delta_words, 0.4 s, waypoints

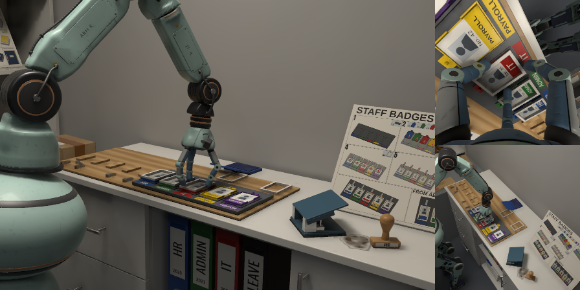R -58 427 1379, -10 99 -13, -97 -7 22, 67, tips 0 -42 147, 35 20 146, -36 21 146. Base. Camera 477, 0 23 97, 100 -2 0

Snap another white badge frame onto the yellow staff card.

R left 1 up 17 near 1 open 1t500500500i500500501m500500500 B500500500
